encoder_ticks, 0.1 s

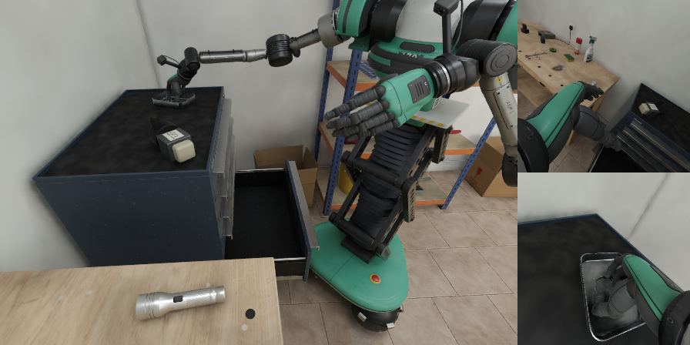R joints 35 58 -13 54 22 -66 86, 485 -737 967, 33 -4 -94, -12 -99 0, 21, tips 18 21 107, 17 70 108, 6 44 67, -10 41 60, -21 40 54. L joints 25 26 -16 131 39 -73 74, 471 44 1175, 18 -83 -53, -98 -20 -2, 96, tips 15 12 123, 21 -106 124, 4 -106 125, -13 -107 122, -28 -104 102. Torso joints 347. Camera 898 284 1373, -52 -61 -60, -75 66 -2
2443,2710,1904,2659,2295,1295,3025,21,18,21,107,17,70,108,6,44,67,-10,41,60,-21,40,54,2329,2340,1870,3537,2495,1220,2891,96,15,12,123,21,-106,124,4,-106,125,-13,-107,122,-28,-104,102,347

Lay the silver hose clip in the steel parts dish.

2445,2705,1902,2648,2291,1304,3026,17,18,23,106,17,66,107,6,44,67,-10,41,60,-21,40,54,2330,2339,1869,3536,2494,1220,2891,96,15,12,123,21,-106,124,4,-106,125,-13,-107,122,-28,-104,102,347
